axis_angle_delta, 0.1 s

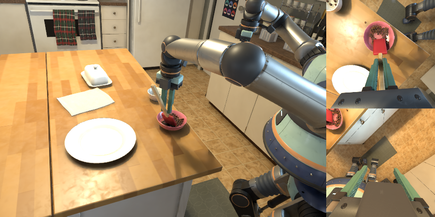R 332 -211 1082, 0 0 -100, 0 -100 0, 80. L 522 122 974, -1 -2 -100, -99 11 1, 13. Camera 309 796 1427, 27 -80 -54, -92 -37 9

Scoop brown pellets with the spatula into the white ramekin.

right position: 0.0 0.0 0.0
left position: -0.1 -1.6 0.7; rotation: 1.00 -0.07 0.01 9.8; gripper: 0.0
